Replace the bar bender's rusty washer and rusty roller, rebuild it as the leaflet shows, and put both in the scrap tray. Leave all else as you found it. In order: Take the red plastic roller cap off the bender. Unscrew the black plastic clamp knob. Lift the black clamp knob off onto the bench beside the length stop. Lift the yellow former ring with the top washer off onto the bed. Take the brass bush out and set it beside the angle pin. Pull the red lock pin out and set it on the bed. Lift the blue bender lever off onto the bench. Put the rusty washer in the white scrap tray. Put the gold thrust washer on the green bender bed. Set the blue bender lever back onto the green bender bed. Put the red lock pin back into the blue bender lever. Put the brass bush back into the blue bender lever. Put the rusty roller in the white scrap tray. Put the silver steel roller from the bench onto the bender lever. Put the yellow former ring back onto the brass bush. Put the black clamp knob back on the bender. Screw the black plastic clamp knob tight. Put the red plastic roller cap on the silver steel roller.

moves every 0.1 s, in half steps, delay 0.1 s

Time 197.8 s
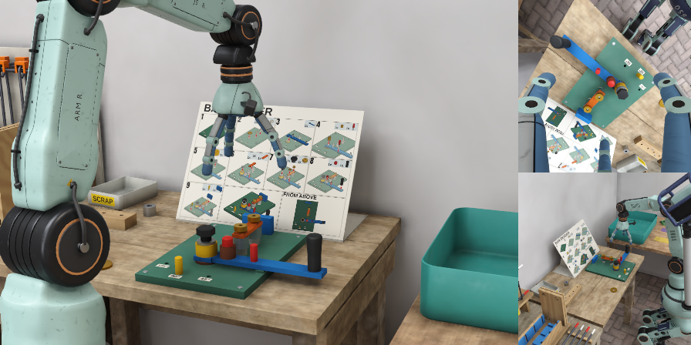C516 R488589594499600501403499524142t500418647i571541647m429541647e434505529

hold
B501501499
B502505498
B504510496
B506514494
B508518492
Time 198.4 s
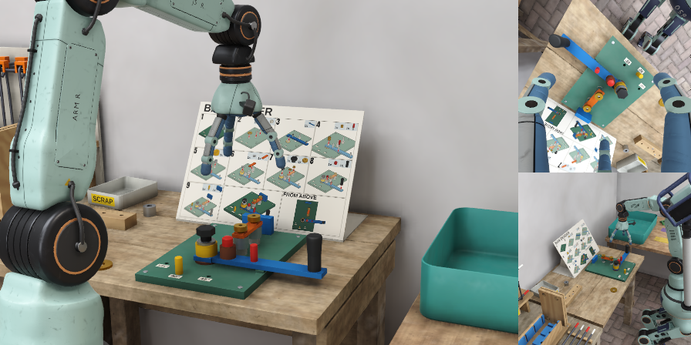C516 R488589595499600501403499524142t500418647i571541647m429541647e433505530

B510523490
B512526488
B513529487
B514532486
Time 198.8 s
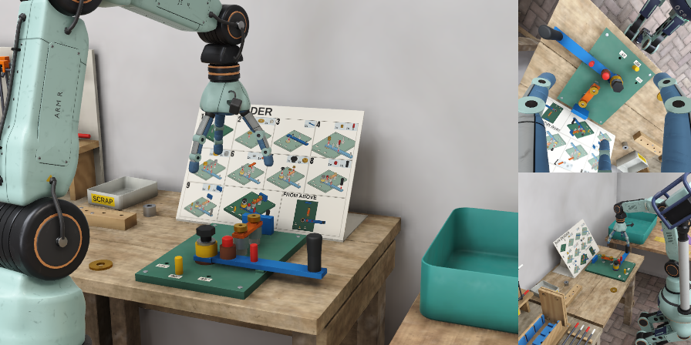C516 R481589600499600501404499528142t500418647i571541647m429541647e425505536

B515534485
B516536484
B516537484
B516537484
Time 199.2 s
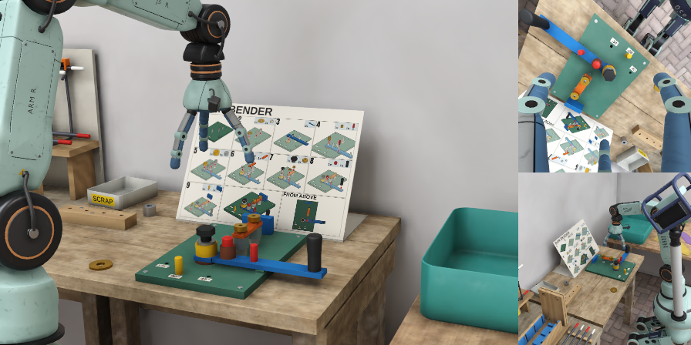C516 R472589607499600501405499532142t500418647i571541647m429541647e413505546

B516536484
B516535484
B515534485
B514532486
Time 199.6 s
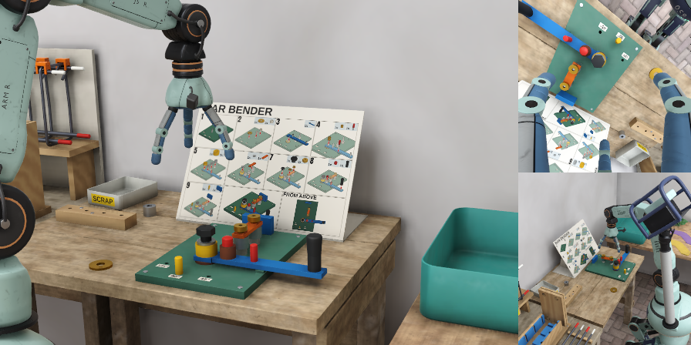C516 R463589616499600501407499537142t500418647i571541647m429541647e401505558

B513529487
B512526488
B510523490
B508519492
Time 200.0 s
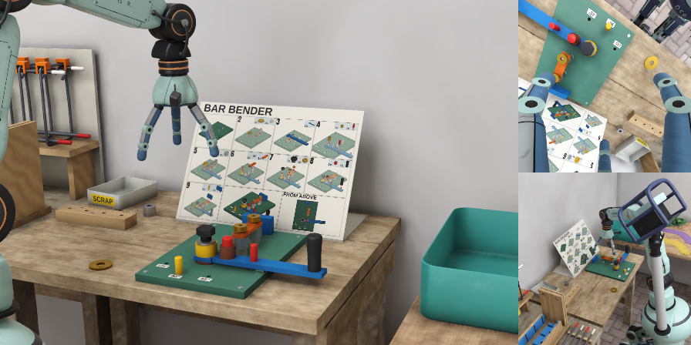C516 R456589623499600501408499540142t500418647i571541647m429541647e392505567

B507515493
B505510495
B502505498
hold
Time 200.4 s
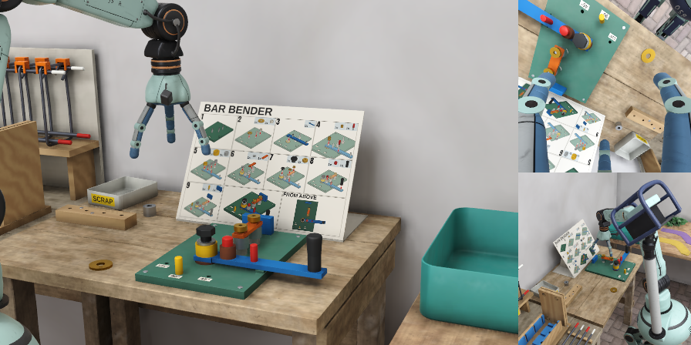C516 R452589627499600501409499542142t500418647i571541647m429541647e387505573

hold
hold
hold
hold
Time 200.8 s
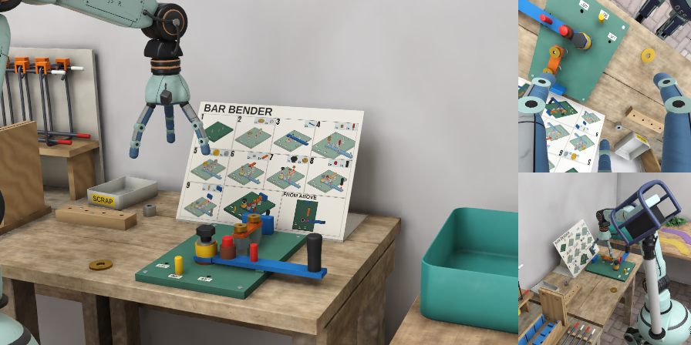C516 R452589627499600501409499542142t500418647i571541647m429541647e387505573

hold
R514510486500514500500t500511500i491495500m509495500
R528522474500532500500t500512500i490494500m510494500
R536530466500558500500t500511500i490495500m510495500
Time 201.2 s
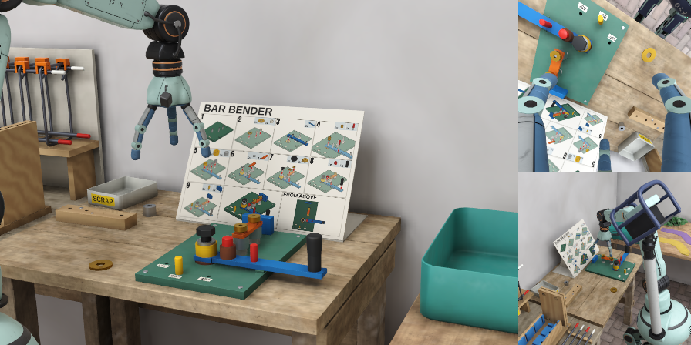C516 R454590625499600501413499549137t500424647i566538647m434538647e387505573

R538532462500580500500t500507499i491495499m509495499
R540532460500590498500t500506500i491495500m509495500
R540532462500592498500t500505500i491494500m509494500
R540534462500594500500t500506500i490494500m510494500
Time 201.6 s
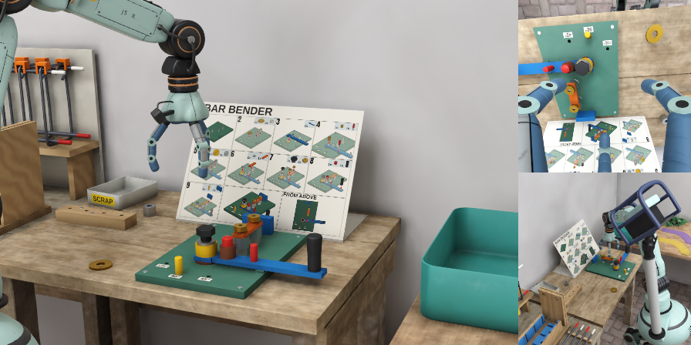C516 R463597617500600501456499590112t500434647i554532647m446532647e391506574

R540532460498594500500t500507500i490494500m510494500
R540532460498594498500t500508500i490494500m510494500
R540532462500596498500t500508500i490494500m510494500
R540532462500594498500t500508500i490494500m510494500
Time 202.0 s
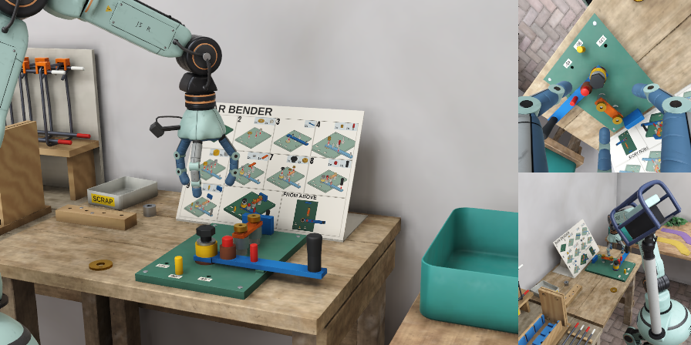C516 R472605608500600500526500597089t500442647i543525647m457525647e397508575

R540530462500586500500t500508500i490494500m510494500
R536528466500566500500t500508500i489494500m511494500
R528522474500542500500t500511500i489494500m511494500
R514512486500520498500t500512500i489494500m511494500
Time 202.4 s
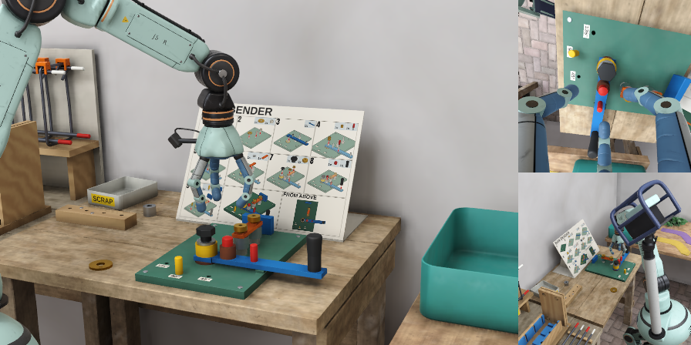C516 R480611600499600500574500567064t500452647i532518647m468518647e404510576

R504504494t500512500i495497500m505497500
R500500500t500512500i496497500m504498500
Rt500512500
Rt500509497i486492494m515492494
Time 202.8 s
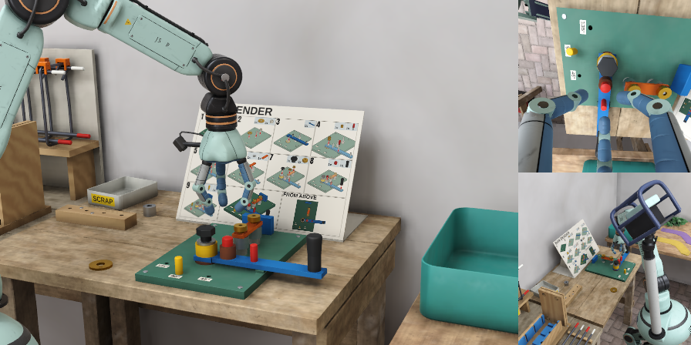C516 R481612599500600500578499563043t500467647i524514647m476514647e406511576

Rt500505500i499500500m501499500
R500504500t500511496i487493494m513492494
R500524500t500500501i506504502m494503502
R502548502
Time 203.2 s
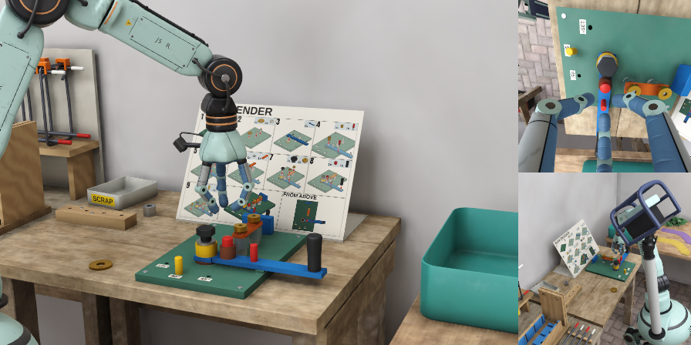C516 R481613599501600500577499563022t500478645i515509644m485509644e406511576

R502566502
R502570502t500498501
R502554500500500500500
R502534500
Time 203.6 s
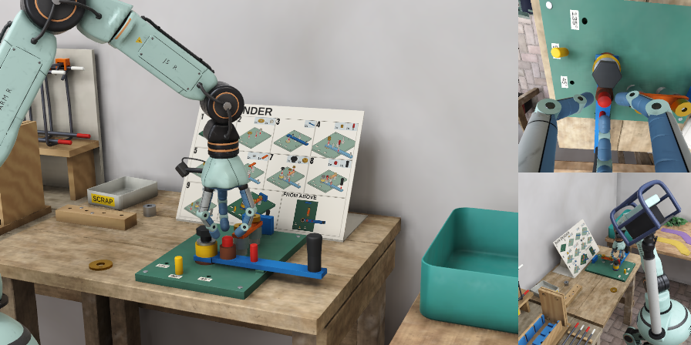C516 R481627599500600500577500563035t500474646i522513646m478512646e411514578

R500516500
hold
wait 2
Rt500505500i497498500m504498500
hold
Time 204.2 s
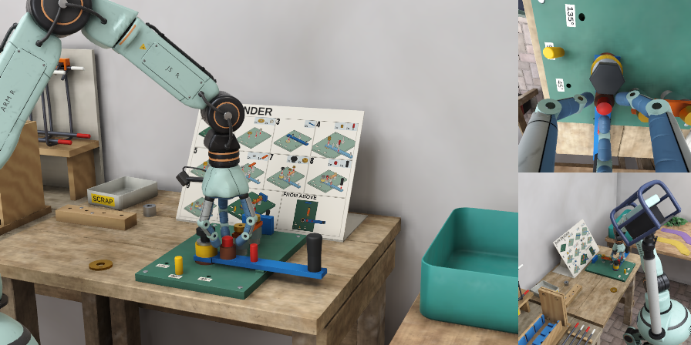C516 R482630599500600500577500563035t500474646i523513646m478513646e414515579

Rt500505500i497498500
Rt500505500i496498500m504498500
Rt500505500m504498500
Rt500505500i496498500
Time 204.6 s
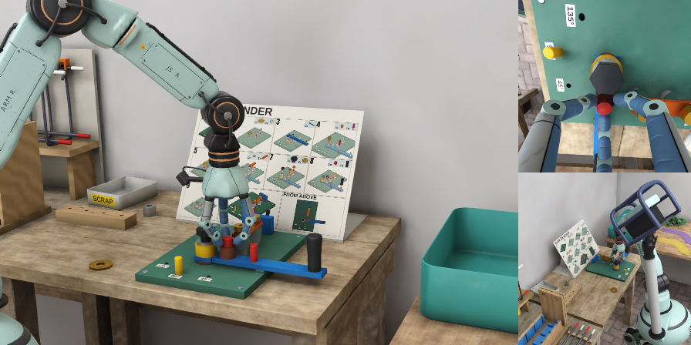C516 R482630599500600500577500563026t500480646i519511646m482511646e414515579

Rt500502500i496498500m504498500
Rt500499500i496498500m499500500
Ri496498500m499500500
Rt500501499i500499500m501499499
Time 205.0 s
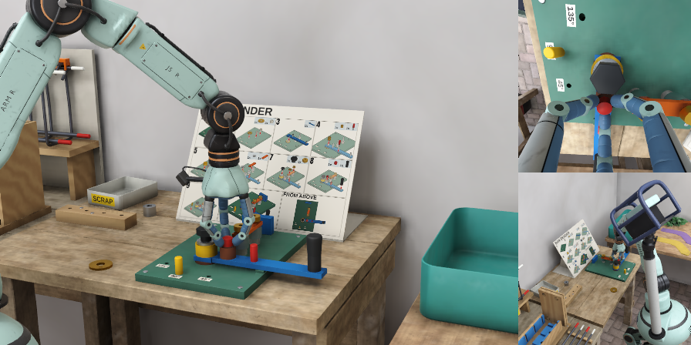C516 R482630599500600500577500563020t500482647i516509646m484509647e414515579

Rt500515493i485491491m517490491
Rt500523488i475486482m527485482
Rt500525486i472484479m529483479
R500496500t500525485i471483477m530482477
R500490500t500525485i471483477
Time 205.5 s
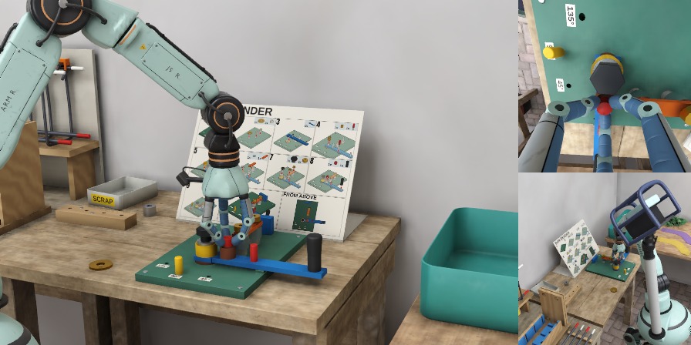C516 R481630599500600500577500563015t500484646i513508645m486509646e414516579

R500486500t500527483i469482474m532481474
R500482500t500529481i466480470m535480470
R500484500t500530480m536479469
R500486500i465480469m536479468
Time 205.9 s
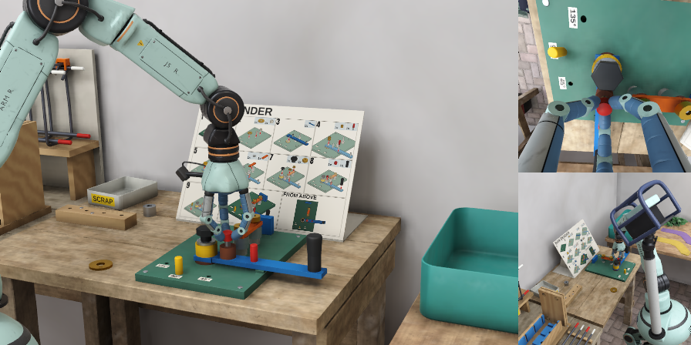C516 R482627599500600500577500563014t500485646i513507645m486508645e412515578

R500488500t500531479i465480468m537479467
R500492500m537478466
R500496500t500532478i464479467m538478465
Ri463479466m538478464
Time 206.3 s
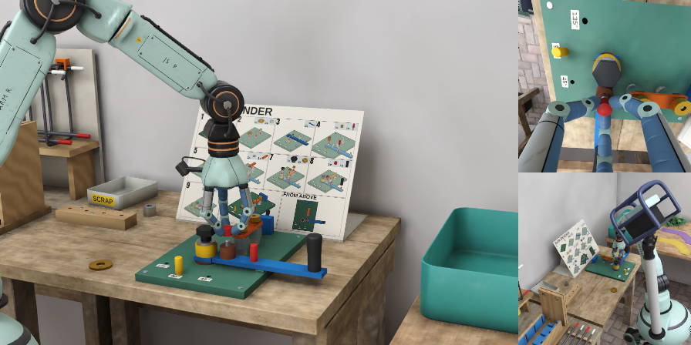C516 R481625599500600500577500563014t500485645i513508645m486508645e411514578

hold
hold
R500488500t500528482i468481473m534480471
R500476500t500523486i473484479m530483477
R500466500t500521488i476486483m527484481
